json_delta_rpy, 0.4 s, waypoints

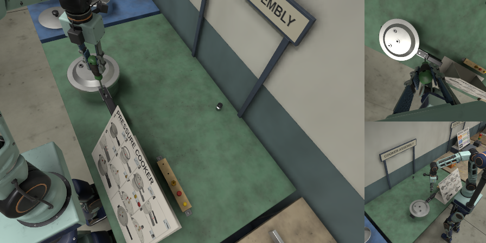R 313 311 1180, -1 0 -100, 69 -72 0, 30. Base. Camera 246 -271 1767, 32 39 -86, 86 -49 10

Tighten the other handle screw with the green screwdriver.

{"arm": {"position": {"x": 0.4, "y": 2.1, "z": 0.1}, "rotation": {"roll": 0.4, "pitch": -0.3, "yaw": 53.1}, "grip": 0.15}, "base": {"forward": 0.0, "left": 0.1, "turn_left": 0.0}}
